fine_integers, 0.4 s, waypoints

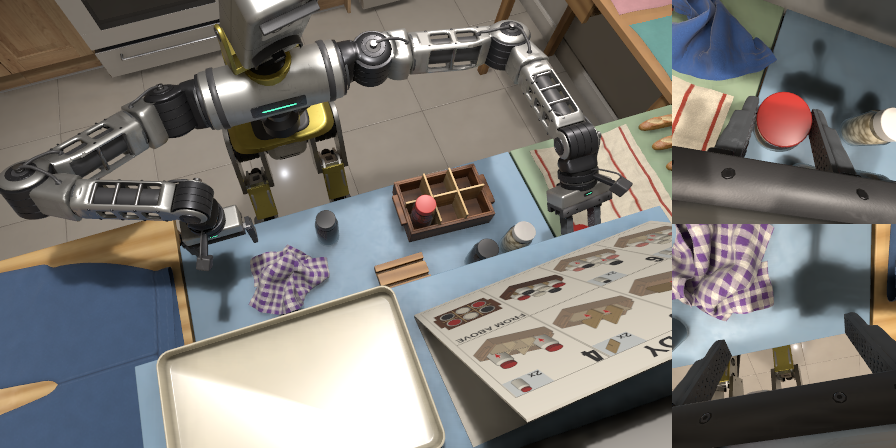R 327 -187 981, 0 0 -100, 0 -100 0, 110. L 530 525 985, 68 6 -73, 10 -100 0, 48. Base. Camera 713 -22 1849, -38 7 -92, 28 96 -4
32672,-18732,98139,-31407,10,11,11000,53048,52488,98525,-28899,-1425,-11379,4803,0,0,0

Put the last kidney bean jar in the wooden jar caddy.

32659,-18752,98139,-31408,9,-2,11000,44546,52347,104484,-29899,3616,-11767,3830,2,0,-1
